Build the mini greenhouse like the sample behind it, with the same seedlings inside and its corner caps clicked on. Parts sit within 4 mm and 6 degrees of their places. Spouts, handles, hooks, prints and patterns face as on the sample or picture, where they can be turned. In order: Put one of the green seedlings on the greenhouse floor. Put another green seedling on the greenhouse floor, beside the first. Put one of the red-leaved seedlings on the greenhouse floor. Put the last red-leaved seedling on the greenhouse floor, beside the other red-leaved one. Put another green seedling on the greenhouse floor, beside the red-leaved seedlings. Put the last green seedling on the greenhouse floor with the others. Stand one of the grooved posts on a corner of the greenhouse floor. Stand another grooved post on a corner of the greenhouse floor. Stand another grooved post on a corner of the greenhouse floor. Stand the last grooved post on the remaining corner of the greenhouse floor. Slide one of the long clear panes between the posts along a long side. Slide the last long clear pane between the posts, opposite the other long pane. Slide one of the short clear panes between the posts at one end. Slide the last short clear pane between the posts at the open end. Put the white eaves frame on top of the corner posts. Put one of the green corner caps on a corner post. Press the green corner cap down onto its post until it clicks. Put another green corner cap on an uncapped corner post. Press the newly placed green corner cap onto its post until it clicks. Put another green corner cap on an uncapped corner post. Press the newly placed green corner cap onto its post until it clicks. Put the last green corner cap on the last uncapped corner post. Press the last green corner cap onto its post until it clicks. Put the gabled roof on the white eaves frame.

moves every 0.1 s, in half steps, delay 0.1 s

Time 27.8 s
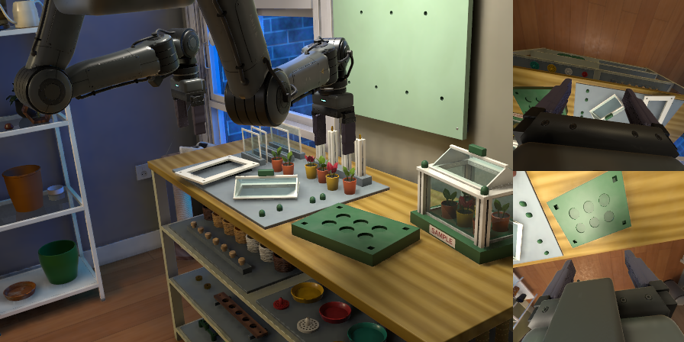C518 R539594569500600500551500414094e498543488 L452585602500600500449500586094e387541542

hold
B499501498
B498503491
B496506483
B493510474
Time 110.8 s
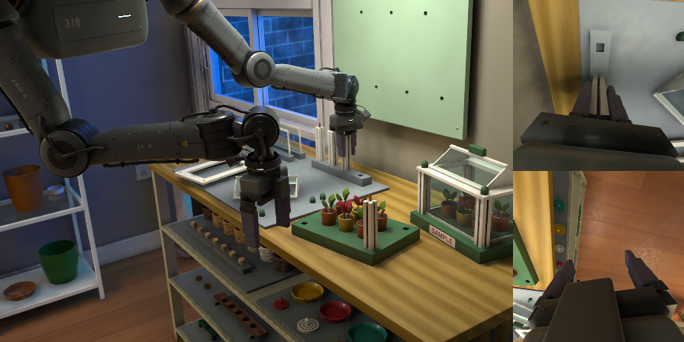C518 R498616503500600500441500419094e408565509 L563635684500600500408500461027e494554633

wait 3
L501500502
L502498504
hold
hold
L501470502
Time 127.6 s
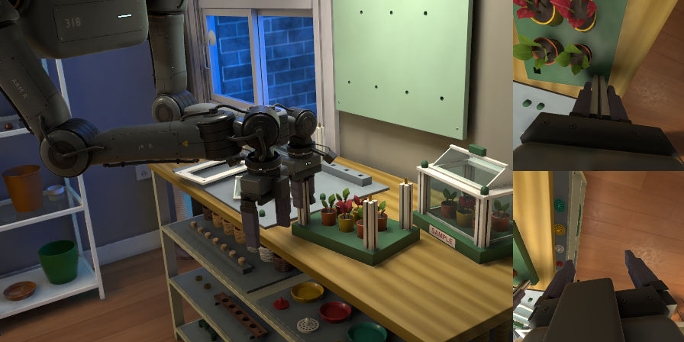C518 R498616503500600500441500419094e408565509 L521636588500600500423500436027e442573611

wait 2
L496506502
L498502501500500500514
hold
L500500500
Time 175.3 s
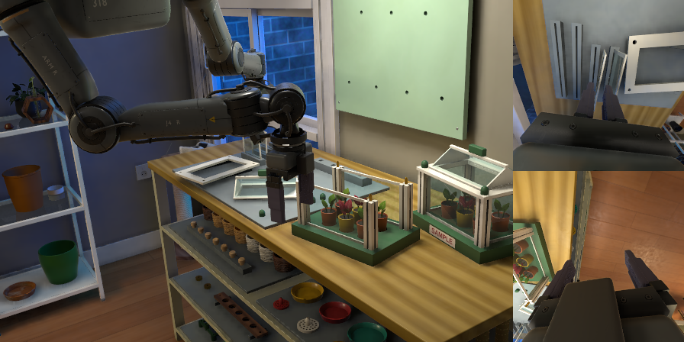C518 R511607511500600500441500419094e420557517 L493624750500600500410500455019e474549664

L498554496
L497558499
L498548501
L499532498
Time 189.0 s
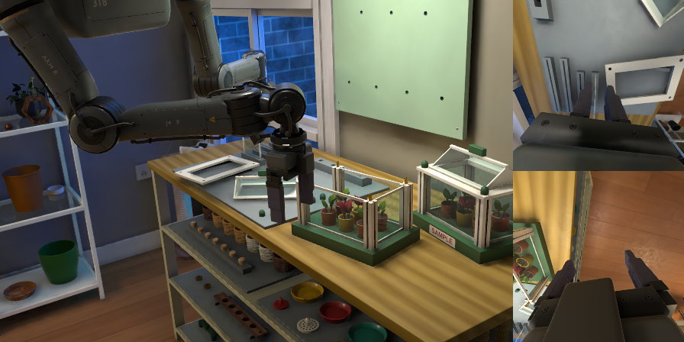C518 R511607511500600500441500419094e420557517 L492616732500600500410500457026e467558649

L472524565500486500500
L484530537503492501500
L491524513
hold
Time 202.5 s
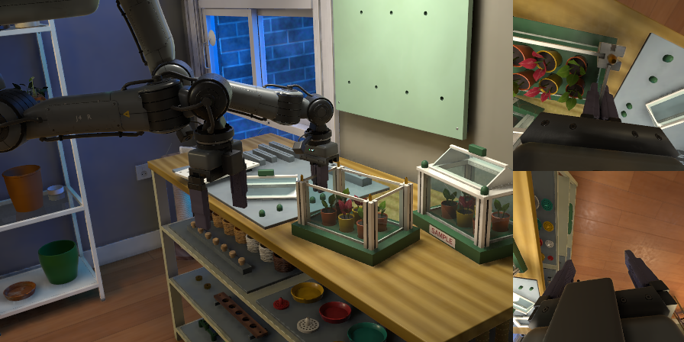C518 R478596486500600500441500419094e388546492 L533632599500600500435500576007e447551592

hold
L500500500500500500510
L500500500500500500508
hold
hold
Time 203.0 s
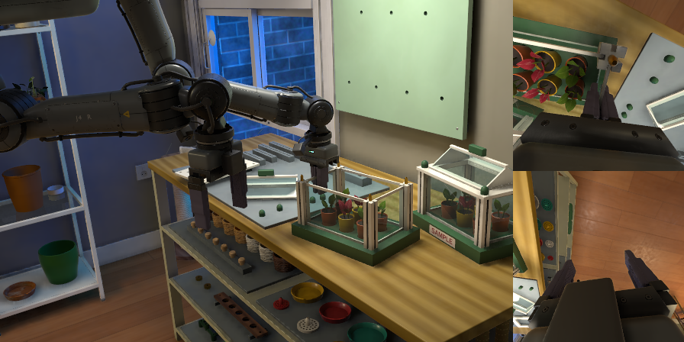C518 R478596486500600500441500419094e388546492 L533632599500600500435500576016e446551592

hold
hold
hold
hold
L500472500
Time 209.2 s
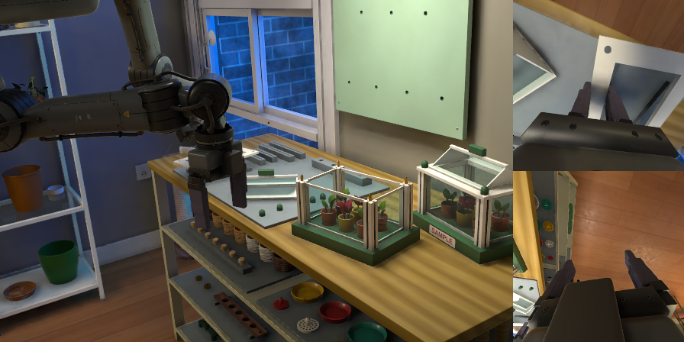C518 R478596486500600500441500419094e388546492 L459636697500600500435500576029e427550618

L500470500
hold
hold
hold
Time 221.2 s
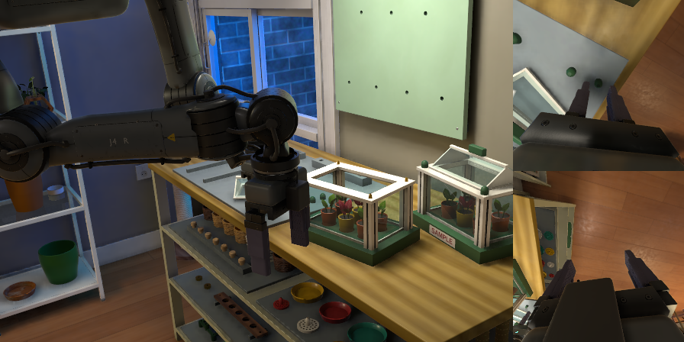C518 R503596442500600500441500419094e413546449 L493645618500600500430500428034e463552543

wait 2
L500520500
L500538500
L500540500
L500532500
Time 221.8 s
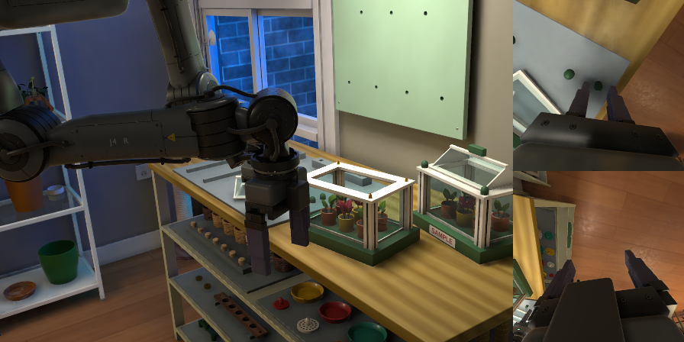C518 R503596442500600500441500419094e413546449 L493650618500600500430500428034e465552546

L500518500
hold
hold
L500500500500500500466
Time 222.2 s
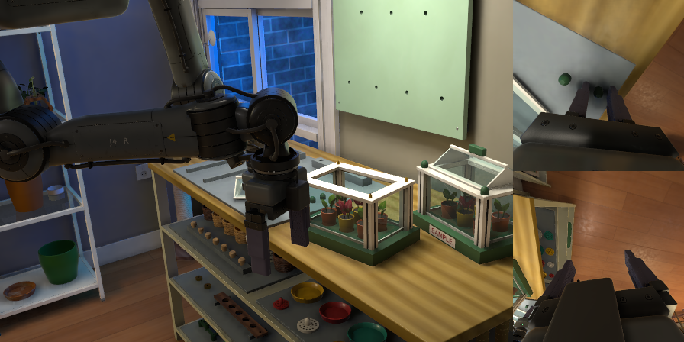C518 R503596442500600500441500419094e413546449 L493654618500600500430500428034e466552547

L500500500
hold
hold
hold
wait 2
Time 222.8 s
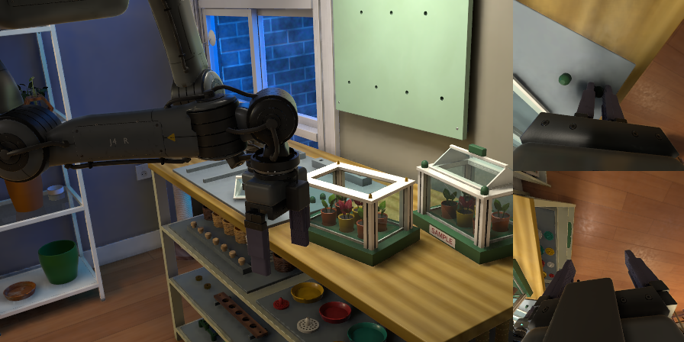C518 R503596442500600500441500419094e413546449 L493654618500600500430500428017e466552547

hold
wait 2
L500470500
L498436501
L498412501
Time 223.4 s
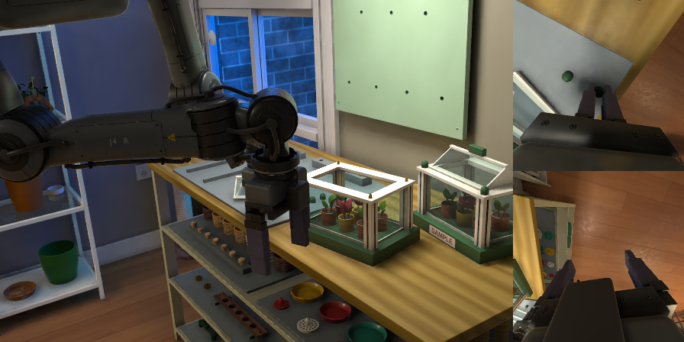C518 R503596442500600500441500419094e413546449 L493647618500600500430500428017e464552544

L500398500
L502390499
L505392496
L517398480498498501500
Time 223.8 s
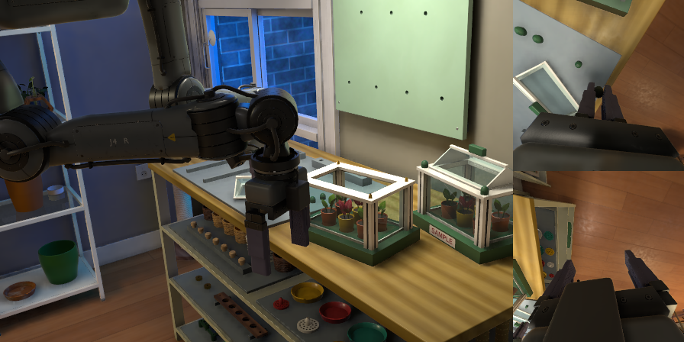C518 R503596442500600500441500419094e413546449 L494623618500600501430501428017e451553543

L534410461498494501500
L550428442497494499500e441496533
L562446430497494499500e459496531
L570464419500492500500e477496536
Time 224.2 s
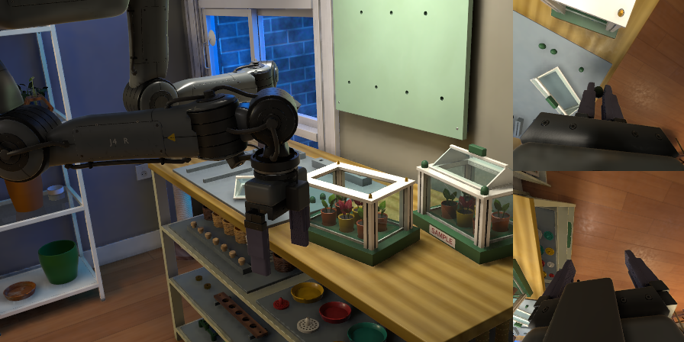C518 R503596442500600500441500419094e413546449 L504606607500600500433500425017e438553551

L571478418500490500500e494496538
L572488416497490499500e512500534
L573494418497492499500
L573498418500492500500
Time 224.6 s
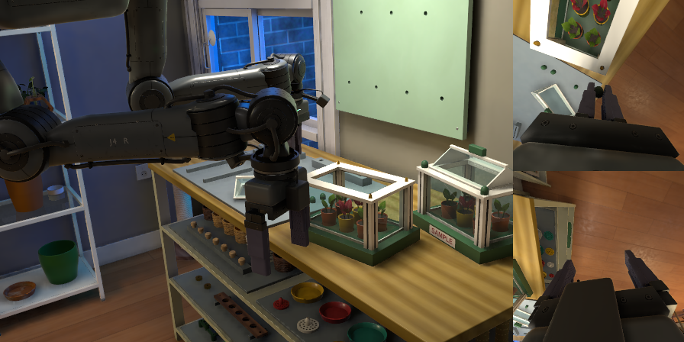C518 R503596442500600500441500419094e413546449 L520603589500600500439500421017e440552559

L575500417500492500500
L573500418499490498500
L573500418499490498500
L573500418500492500500
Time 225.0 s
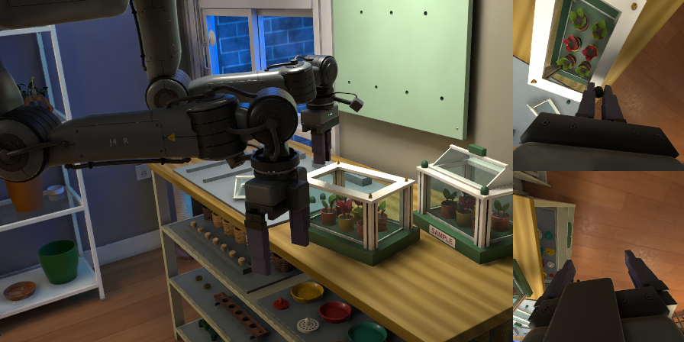C518 R503596442500600500441500419094e413546449 L536603570500600500445500417017e452553562

L573500418500492500500
L572502420499492498500
L566510426497492499500
L549522445
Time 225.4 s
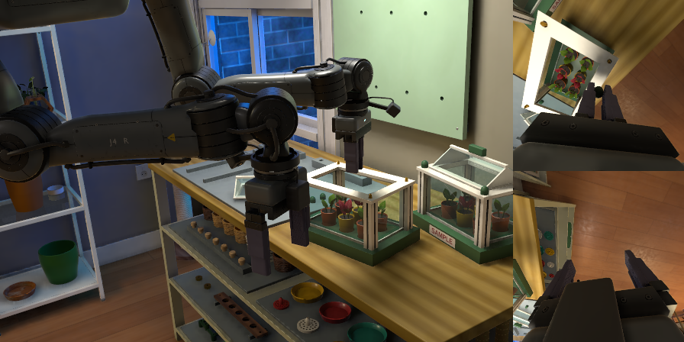C518 R503596442500600500441500419094e413546449 L552604552500600500450500413017e468552556

L529530468500498500500
L511522486
hold
hold
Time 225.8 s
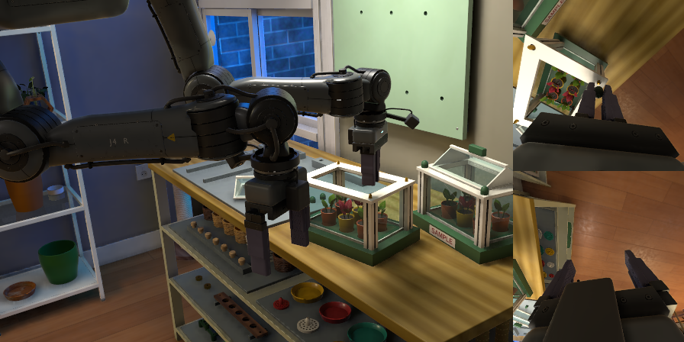C518 R503596442500600500441500419094e413546449 L556609548500600500451500413017e472551551

hold
hold
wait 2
L501516497
L501532497
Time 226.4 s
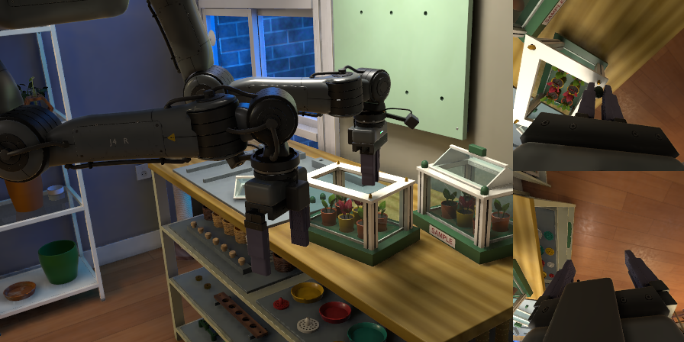C518 R503596442500600500441500419094e413546449 L556609548500600500451500413017e472551550

L501530497
L500522500
L500520500
L497520499
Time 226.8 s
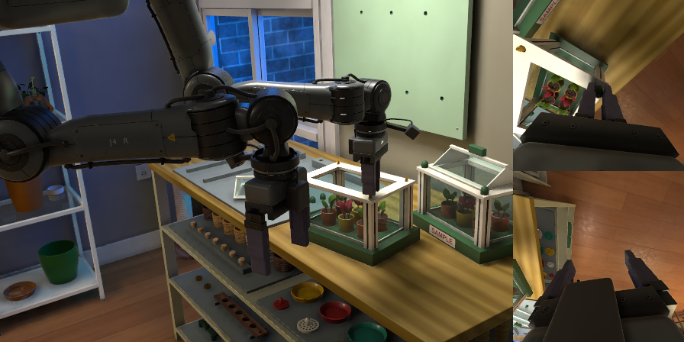C518 R503596442500600500441500419094e413546449 L556615548500600500451500413017e472551545

L496518500
L489520501
L487522502
hold
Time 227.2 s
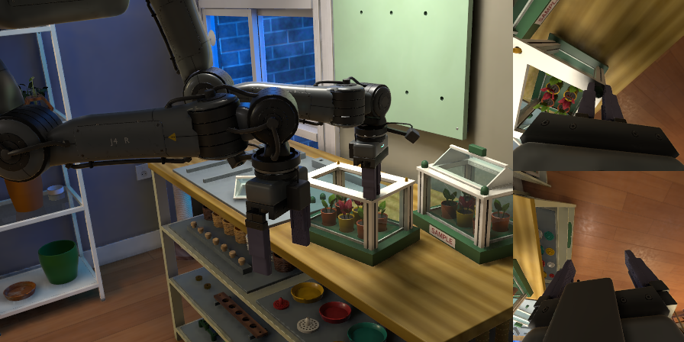C518 R503596442500600500441500419094e413546449 L557617548500600500451500413017e471551544

hold
hold
L494510501
L498502501501498502510
L500500500500498500507
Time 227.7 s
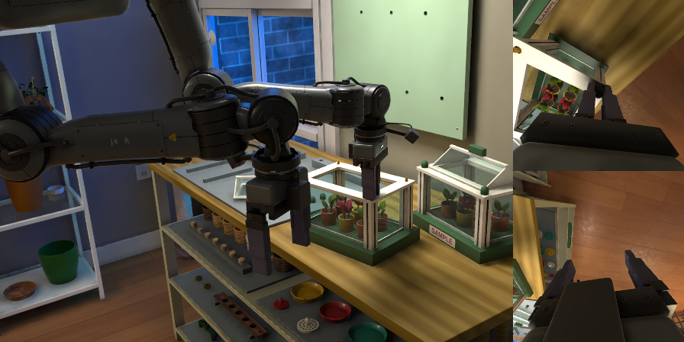C518 R503596442500600500441500419094e413546449 L557617548500600500451500413017e472551544

L500500500500500500500
hold
hold
L500500500
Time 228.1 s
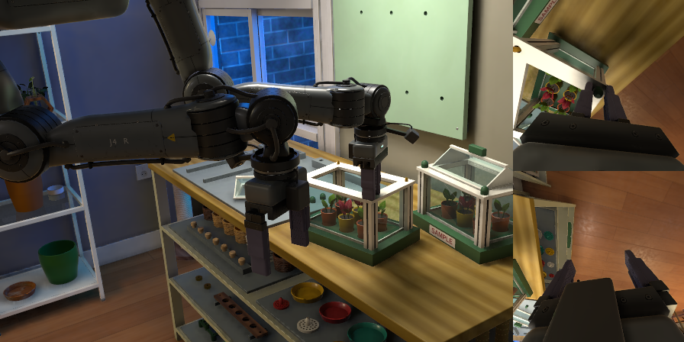C518 R503596442500600500441500419094e413546449 L557617548500600500451500413024e472551544

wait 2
L500488500
L498478501
L499478503
L500482500
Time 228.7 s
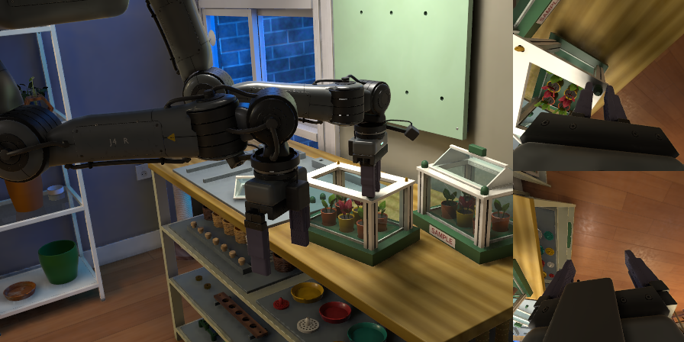C518 R503596442500600500441500419094e413546449 L556614548500600500451500413024e472551547

L500488500
hold
hold
L500502500500500500476
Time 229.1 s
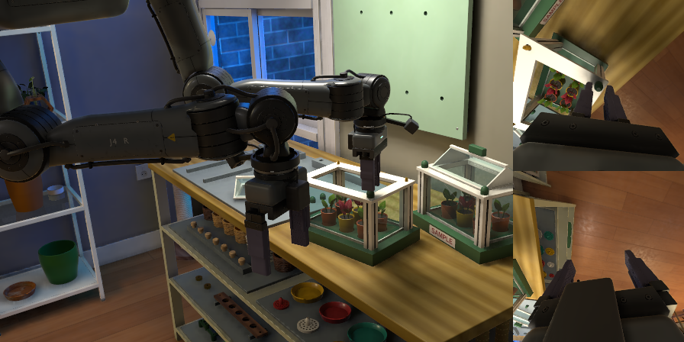C518 R503596442500600500441500419094e413546449 L556612548500600500451500413024e472551548

hold
hold
hold
hold
hold
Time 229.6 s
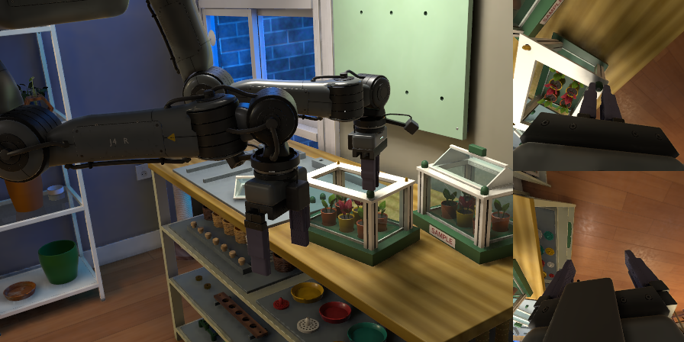C518 R503596442500600500441500419094e413546449 L556612548500600500451500413000e472551548

hold
hold
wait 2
L497508499
L495516498
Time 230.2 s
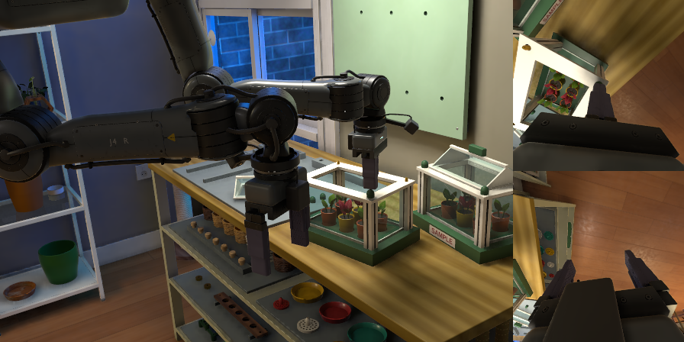C518 R503596442500600500441500419094e413546449 L556612548500600500451500413000e471551548

L493520499
L489526501
L482534500
L478542500
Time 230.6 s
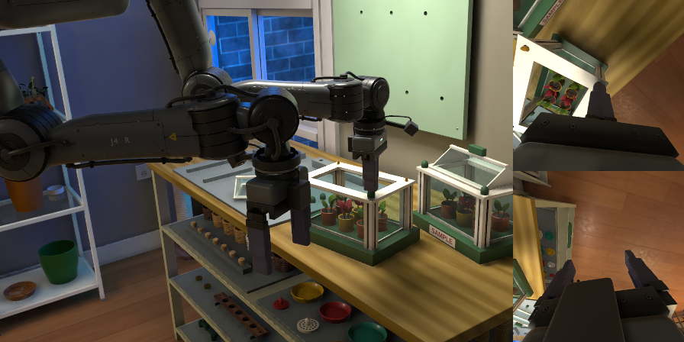C518 R504596442500600500441500419094e413546449 L556613548502600500451500413000e470551546

L478542500
hold
hold
L485532501
L489522501
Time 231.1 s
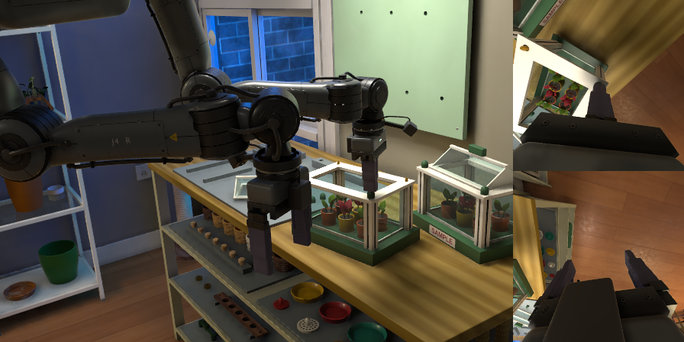C518 R504596442500600500441500419094e413546449 L556613548502600500451501413000e470551546

L493512499
L497502499501500502534
L500490500
L502480499
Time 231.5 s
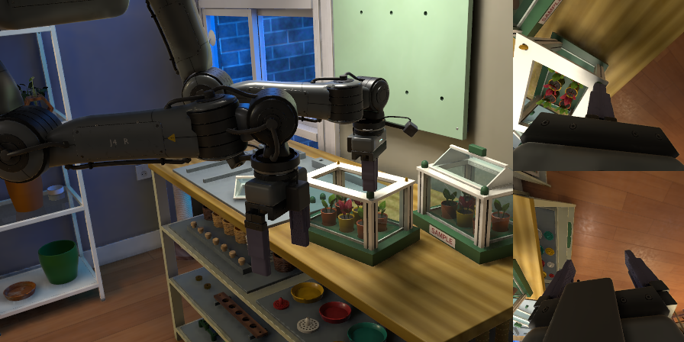C518 R503596442500600500441500419094e413546449 L556612548500600500451500413000e471551548

L502482499
L500494500
hold
hold
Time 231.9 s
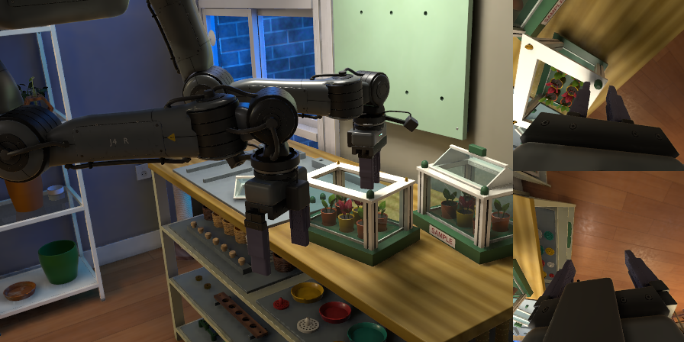C518 R503596442500600500441500419094e413546449 L556610548500600500451500413034e472551550

hold
hold
L495478509
L486456522500498500500
L469458551500494500500
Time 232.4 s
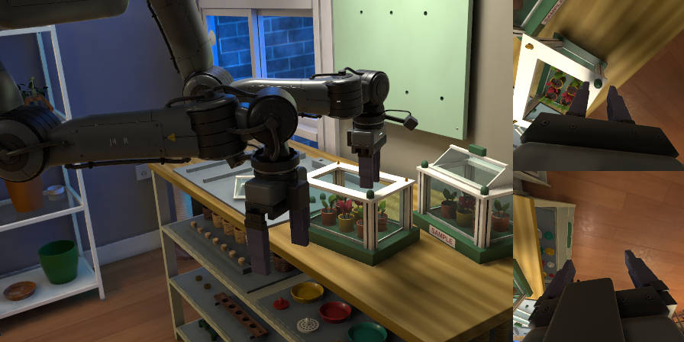C518 R503596442500600500441500419094e413546449 L555606549501600500451500413034e470551555

L453472572498492501500
L446486584499492503500
L445496589501492502500e445502525
L445500589500492500500e444502512
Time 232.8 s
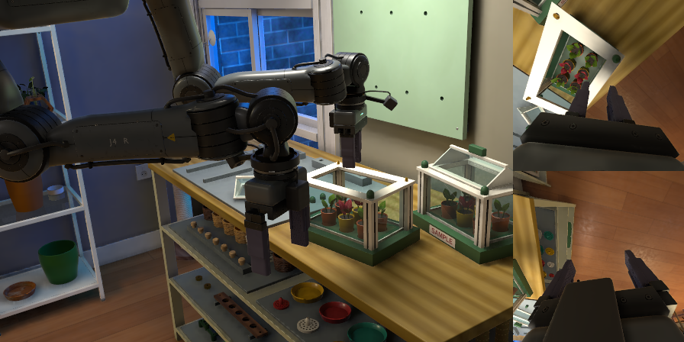C518 R503596442500600500441500419094e413546449 L545601565500600500456500410034e460552564

L442502586500492500500
L443500588500492500500
L444500590500492500500
L444504590501490502500
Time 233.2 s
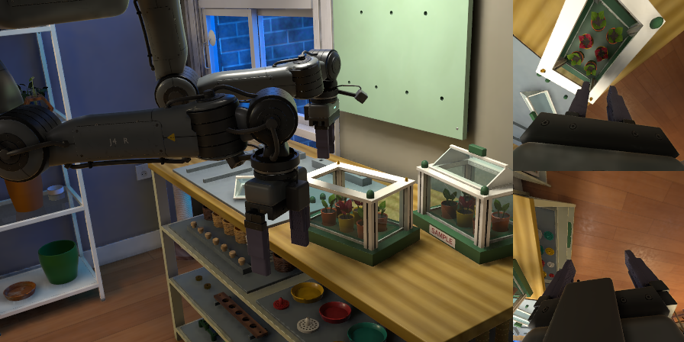C518 R503596442500600500441500419094e413546449 L532601585500600499462500407034e450552565

L444508590503490501500
L445512587502492499500
L446516586500492500500
L448526585501492502500
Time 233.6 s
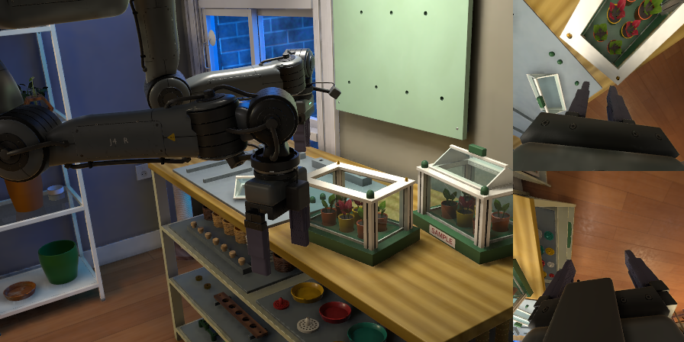C518 R503596442500600500441500419094e413546449 L519603605501600500469500405034e447552562

L449536583503492501500
L452552575500494500500
L459568562500494500500
L475586541
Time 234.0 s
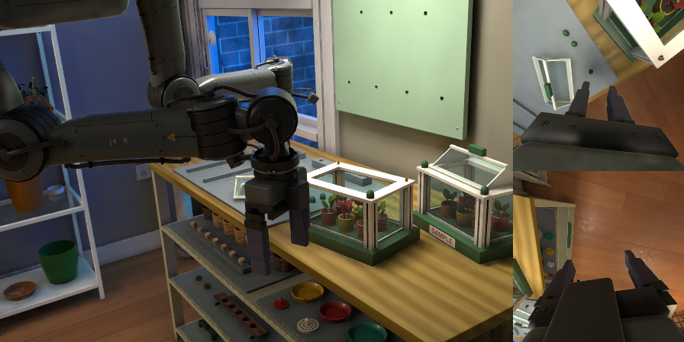C518 R503596442500600500441500419094e413546449 L508612623501600499474499403034e456553556

L489598519503498501500
L498604505
L503600501
L505582497
